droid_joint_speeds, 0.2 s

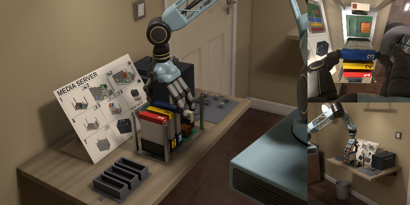R joints 50 53 63 113 -59 56 -146, 651 -48 170, -2 -1 -100, -98 -18 2, 94, tips 0 -60 176, 30 94 176, 0 58 178, -30 101 174. Torso joints 570. Base. Camera -202 776 796, 66 -59 -46, -70 -71 -8

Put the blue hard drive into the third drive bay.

[-0.02, 0.11, -0.02, 0.00, -0.12, -0.01, 0.07, 0.48, 0.000, 0.000, 0.000, 0.000, 0.000, 0.000, 0.000, 0.000, 0.000, 0.000, 0.000, 0.000, -0.002, 0.000, 0.000, 0.00]
